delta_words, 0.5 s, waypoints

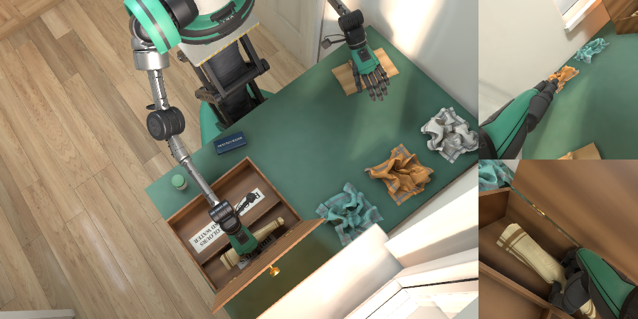R -130 1387 191, -4 100 1, 62 3 -78, 9, tips 18 30 106, 18 65 108, 7 44 74, -10 40 65, -22 40 57. L 274 1270 727, 7 99 -12, -44 14 89, 30, tips 56 -104 74, 27 -143 97, 4 -154 102, -18 -145 97, -40 -123 85. Base. Camera 2203, -11 93 34, 99 12 0

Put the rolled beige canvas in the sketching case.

R left 3 up 5 away 3 tipaway 1 open 24t498481499i498516498m499500504r500500500l500500502 L right 0 open 1t500500500m500500500r500500500l500500501 B500500500
